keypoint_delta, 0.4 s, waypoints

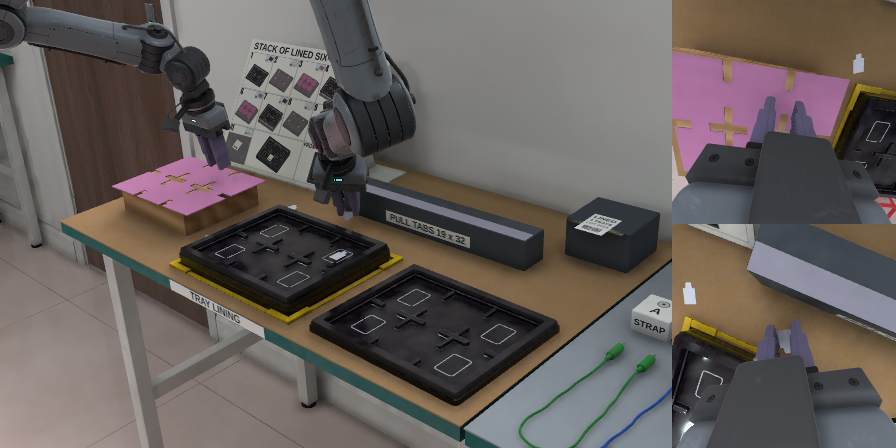R -21 687 1536, 9 90 43, 98 0 -20, 19. L -285 629 1683, 15 98 15, 71 0 -71, 24. Base. Camera 732, -3 42 90, 100 7 0

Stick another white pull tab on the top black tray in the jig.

R473468453517502494506502487 L500500500
